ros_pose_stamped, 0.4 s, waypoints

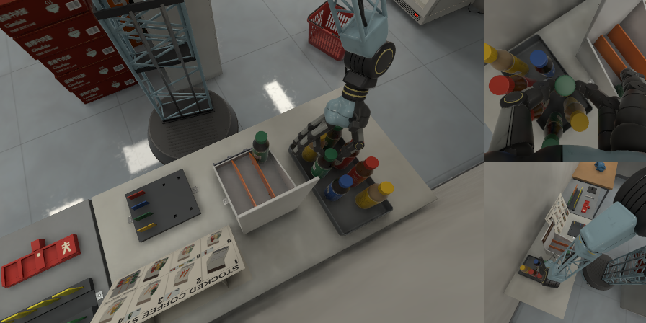R 673 489 208, 46 -26 -85, -46 -89 2, 31, tips 0 -29 175, 30 105 171, 0 26 177, -30 105 172. Base. Camera 913 183 902, -38 5 -93, 24 97 -4
pose: {position: {x: 0.6727, y: 0.4894, z: 0.2077}, orientation: {x: 0.935, y: -0.224, z: 0.265, w: 0.076}}
gripper: {position: 0.0312}
thumb: {thumb_x: 0.0000, thumb_y: -0.0289, thumb_z: 0.1751}
index: {index_x: 0.0303, index_y: 0.1054, index_z: 0.1710}
middle: {middle_x: 0.0000, middle_y: 0.0256, middle_z: 0.1769}
ring: {ring_x: -0.0303, ring_y: 0.1049, ring_z: 0.1716}
base: {forward: 0.0000, left: 0.0000, turn_left: 0.000}

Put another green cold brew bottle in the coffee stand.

pose: {position: {x: 0.6605, y: 0.4432, z: 0.2662}, orientation: {x: 0.958, y: -0.081, z: 0.274, w: 0.035}}
gripper: {position: 0.0162}
thumb: {thumb_x: 0.0000, thumb_y: -0.0095, thumb_z: 0.1681}
index: {index_x: 0.0303, index_y: 0.0963, index_z: 0.1760}
middle: {middle_x: 0.0000, middle_y: -0.0044, middle_z: 0.1649}
ring: {ring_x: -0.0303, ring_y: 0.0980, ring_z: 0.1748}
base: {forward: 0.0001, left: 0.0000, turn_left: 0.000}
